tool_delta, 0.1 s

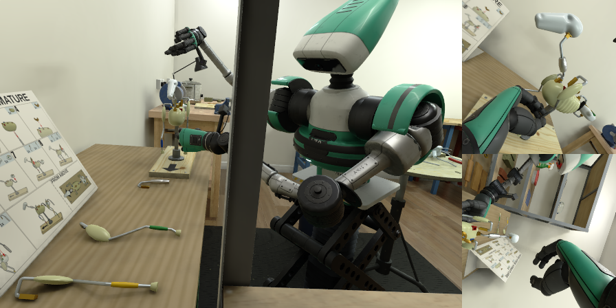R -210 -60 1060, -68 39 -62, 63 -12 -77, 21, tips 15 29 124, 24 65 126, 6 65 125, -10 40 66, -21 39 59. L -141 210 1016, -26 13 96, 96 3 26, 1, tips 14 -38 124, 23 -54 126, 6 -54 126, -10 -43 56, -22 -41 51. Base. Camera 1190, 2 26 96, 100 -7 0

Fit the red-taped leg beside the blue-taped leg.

R500500500500500500501t500500500i500501500m500500500r500500500l500500500 L497500500496499501499t501487496i499507498m499506497r500500500l501501501 B500500500
